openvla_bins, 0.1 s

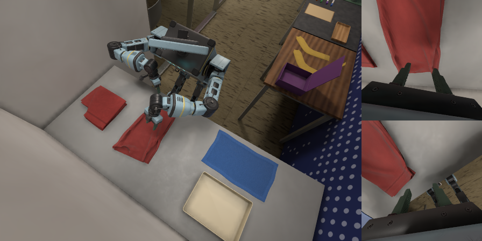R -176 -234 1220, 7 55 83, -47 -72 51, 55. L -184 27 1020, -27 58 77, 69 67 -27, 55. Base. Camera 1907, 4 -43 -90

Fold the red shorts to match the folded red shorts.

128 130 129 128 131 131 128 134 128 129 133 126 116 128 128 128 128
